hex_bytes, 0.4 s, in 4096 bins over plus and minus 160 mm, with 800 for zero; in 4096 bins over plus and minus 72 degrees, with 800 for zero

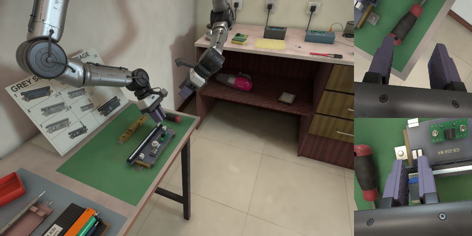R -92 545 744, 45 87 -22, -44 0 -90, 15. L 9 480 835, -64 77 2, 3 0 100, 46. Base. Camera 621, -2 60 80, 100 4 0

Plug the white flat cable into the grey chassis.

7E77FA8117FF807808E56800800800800800800821800800800
